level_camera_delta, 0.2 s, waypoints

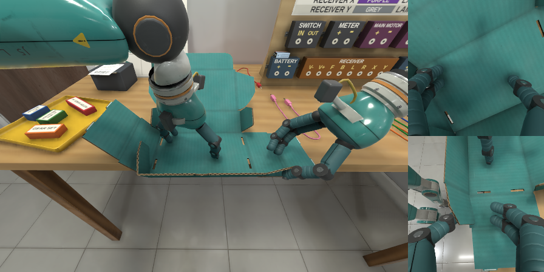R 152 225 186, -59 81 0, 0 -1 100, 44, tips 0 -31 146, 12 30 147, -12 30 147. L -28 245 247, 10 97 24, 87 3 -48, 100, tips 0 59 146, 12 -58 147, -12 -58 147. Base. Head 0 42. Camera 265, 0 67 74, 100 0 0

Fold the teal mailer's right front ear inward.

R489491522500500500501t500500500i500501500m500500500 L498512499499500501501t500501501i500500500m500503501 B500500500
